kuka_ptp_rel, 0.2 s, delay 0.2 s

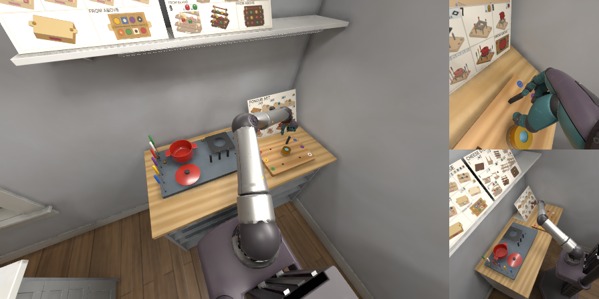R joints 20 72 -55 60 43 33 20, 534 -541 154, 1 -4 -100, 17 -98 4, 22, tips 15 22 124, 15 73 125, 6 43 72, -10 40 64, -22 40 56. Torso joints 808. Base. Camera 15 121 831, 60 -26 -76, -39 -92 0

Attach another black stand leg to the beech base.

PTP_REL {A1 0.18, A2 -6.46, A3 7.99, A4 7.10, A5 -0.25, A6 -6.08, A7 -10.44}
GRIP(22.1)
SET_little({little_x -0.3, little_y -0.1, little_z 1.4})
